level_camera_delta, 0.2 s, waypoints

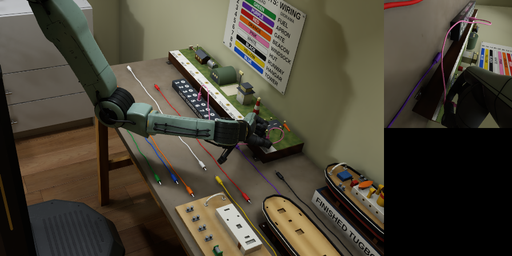R 348 860 1097, 88 47 11, -15 6 99, 0, tips 20 44 128, 24 67 131, 8 54 76, -14 52 68. Base. Camera 916, 6 60 79, 99 -10 0

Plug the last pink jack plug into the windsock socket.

R498510500499500501500t504516491i504483487m500500500r500499500 B500500500
